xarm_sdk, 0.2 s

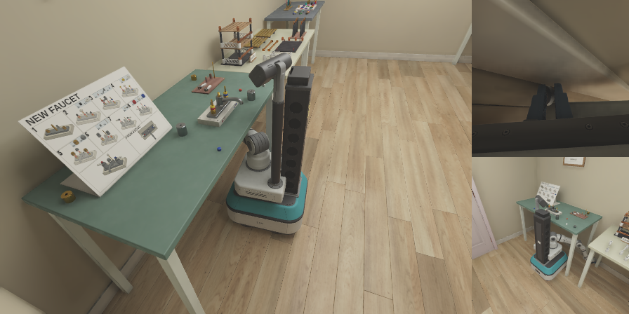R 587 -560 32, 57 -60 -55, 5 -65 76, 11. Base. Camera -238 1114 1457, 29 -71 -64, -95 -31 -8
arm.set_servo_cartesian([586.9, -560.3, 32.1, 126.2, -20.1, 29.3])
arm.set_gripper_position(84)
base.move(0.0, 0.0, 0.0)

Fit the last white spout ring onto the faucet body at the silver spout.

arm.set_servo_cartesian([586.9, -559.4, 28.9, 126.6, -19.9, 29.2])
arm.set_gripper_position(75)
